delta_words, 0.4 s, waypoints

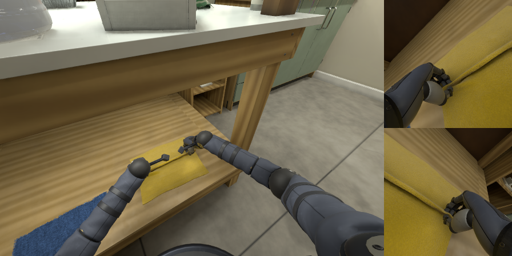R -14 652 528, -1 100 1, -51 -2 86, 3, tips 17 44 120, 21 61 124, 4 62 124, -13 61 121, -28 63 109. L -220 652 402, 0 100 1, 51 1 -86, 5, tips 17 -44 120, 21 -62 124, 4 -64 123, -12 -63 122, -28 -65 109. Base. Head -14 42. Camera 909, 0 67 75, 100 0 0

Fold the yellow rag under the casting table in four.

R right 4 down 7 near 5 tipnear 1 close 3t500507498i500491498m500498500r500498500l501498500 L right 2 down 6 near 6 tipnear 1 close 5t500494498i500507498m500502500r500502500l500502500 E499500
